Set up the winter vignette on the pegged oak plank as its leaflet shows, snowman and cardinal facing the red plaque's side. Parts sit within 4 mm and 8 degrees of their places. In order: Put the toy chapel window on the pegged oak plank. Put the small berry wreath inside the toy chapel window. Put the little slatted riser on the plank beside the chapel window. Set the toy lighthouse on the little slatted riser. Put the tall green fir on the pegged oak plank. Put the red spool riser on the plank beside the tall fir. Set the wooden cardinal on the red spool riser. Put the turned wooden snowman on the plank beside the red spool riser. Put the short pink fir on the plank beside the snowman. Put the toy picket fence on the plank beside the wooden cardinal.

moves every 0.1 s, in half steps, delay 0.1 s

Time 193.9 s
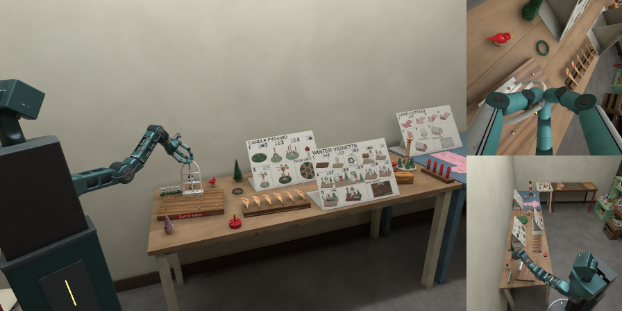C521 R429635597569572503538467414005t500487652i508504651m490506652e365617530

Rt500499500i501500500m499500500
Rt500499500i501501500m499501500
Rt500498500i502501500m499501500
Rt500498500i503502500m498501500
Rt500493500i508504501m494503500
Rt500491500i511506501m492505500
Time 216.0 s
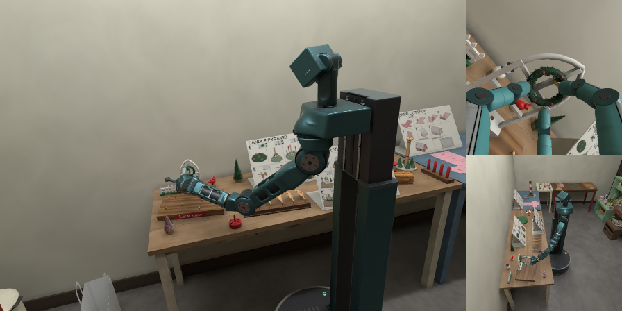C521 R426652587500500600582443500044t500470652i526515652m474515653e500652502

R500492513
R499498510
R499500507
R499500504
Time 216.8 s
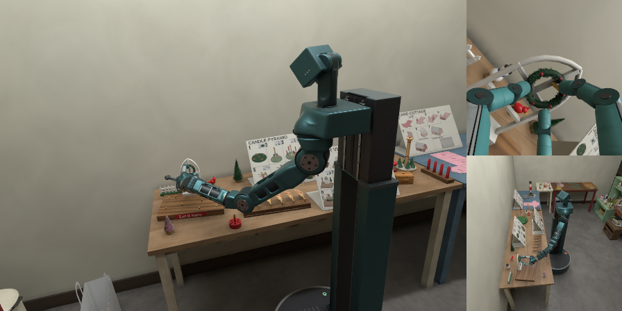C521 R426651590500500600582443500044t500470652i527515652m474515653e499650504

R500500503
R500500503
hold
hold
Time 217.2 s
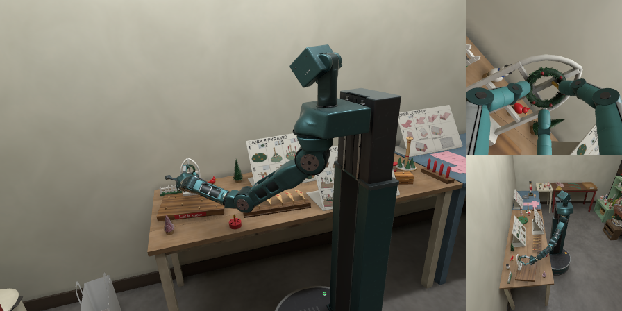C521 R426651590500500600582443500044t500470652i527515652m474515653e499650504

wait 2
R500500497
hold
R500500497
hold
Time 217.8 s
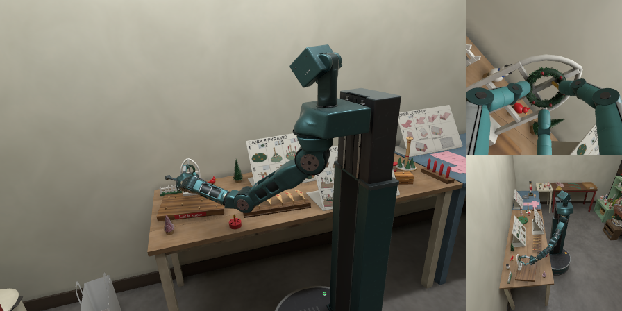C521 R426651590500500600582443500044t500470652i527515652m474515653e499650504

R500500497
R501500496
R501500496
R501500493
R500500487
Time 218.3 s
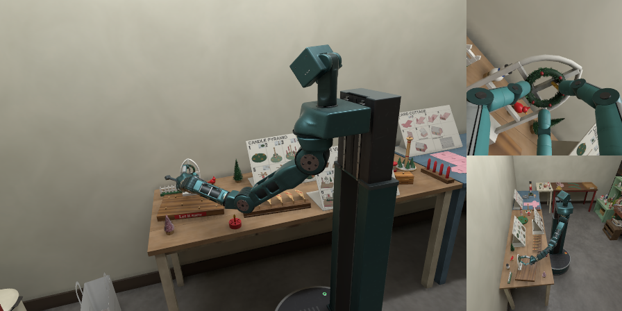C521 R426651589500500600582443500044t500470652i527515652m474515653e500650503

R500500482
hold
hold
hold
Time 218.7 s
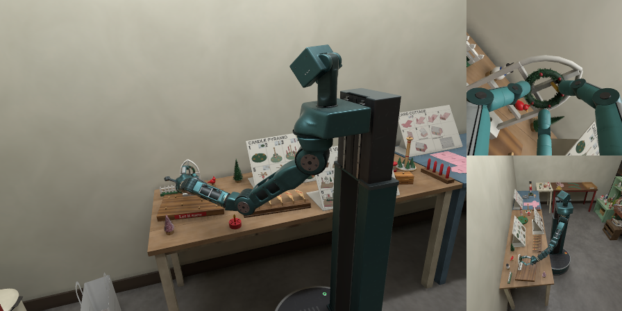C521 R426651586500500600582443500044t500470652i527515652m474515653e500651502

hold
hold
hold
R499500504
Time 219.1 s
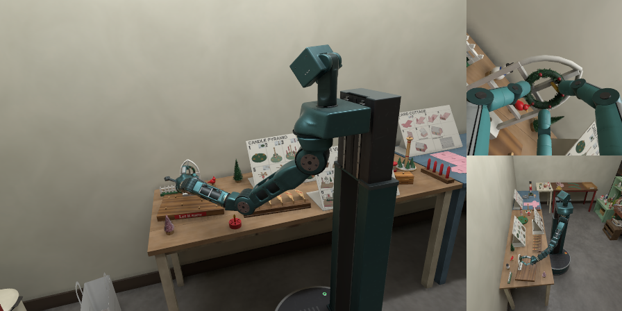C521 R426651586500500600582443500044t500470652i527515652m474515653e500651502

R499500510
R501500511
R501500508
R500500506
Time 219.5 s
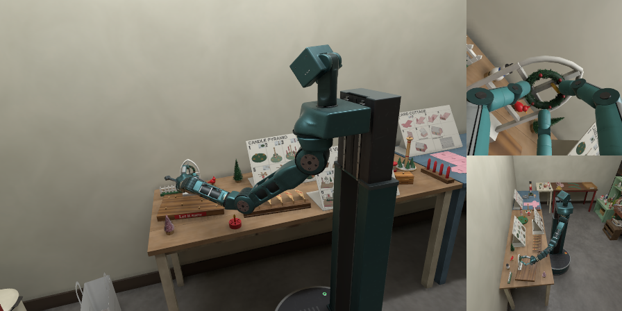C521 R426651588500500600582443500045t500470652i527516652m474515653e499651503

R500500506
Ri499499500
R500500503
R500500503
